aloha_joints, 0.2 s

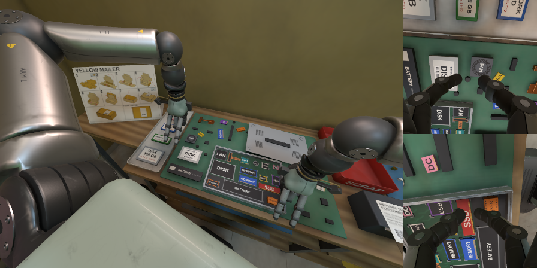R joints 114 31 -113 126 -70 10 -6, 418 -123 61, 2 0 -100, -99 -15 -2, 10, tips 0 -15 145, 23 102 130, 0 13 147, -23 98 133. L joints 136 58 -129 120 -80 20 -23, 447 332 134, 0 0 -100, 98 21 0, 21, tips 0 20 145, 23 -102 130, 0 -18 146, -23 -102 130. Torso joints 627. Base. Head 30 48. Camera 122 41 552, 58 34 -74, 50 -86 0
[2.365, 1.015, -2.243, 2.089, -1.405, 0.353, -0.397, 0.16, 0.000, 0.020, 0.145, 0.023, -0.102, 0.130, 0.000, -0.018, 0.146, -0.023, -0.102, 0.130, 1.995, 0.549, -1.965, 2.207, -1.224, 0.170, -0.098, 0.08, 0.000, -0.015, 0.145, 0.023, 0.102, 0.130, 0.000, 0.013, 0.147, -0.023, 0.098, 0.133, 0.627, 0.000, 0.000, 0.000, 0.528, 0.833]

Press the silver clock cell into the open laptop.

[2.365, 1.015, -2.243, 2.089, -1.404, 0.353, -0.397, 0.16, 0.000, 0.020, 0.145, 0.023, -0.104, 0.129, 0.000, -0.018, 0.147, -0.023, -0.104, 0.129, 1.982, 0.545, -1.987, 2.042, -1.236, 0.202, -0.172, 0.08, 0.000, -0.014, 0.145, 0.023, 0.103, 0.129, 0.000, 0.014, 0.147, -0.023, 0.103, 0.129, 0.627, 0.000, 0.000, 0.000, 0.528, 0.833]
